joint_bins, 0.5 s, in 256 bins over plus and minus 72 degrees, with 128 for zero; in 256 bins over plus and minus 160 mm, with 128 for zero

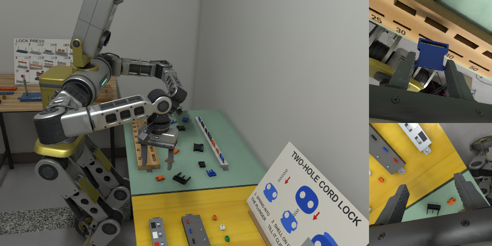R joints 139 76 -127 103 -77 99 -56, 381 -410 222, 0 -1 -100, -98 17 0, 70. L joints 83 24 -91 99 -63 91 -78, 306 34 99, -56 -9 -83, 41 -89 -18, 46. Torso joints 330. Base. Camera 454 -1239 790, 0 89 -45, 100 3 7

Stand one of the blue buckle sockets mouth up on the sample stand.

128 128 128 128 128 128 128 162 119 118 132 111 126 126 99 83 128 128 128 128
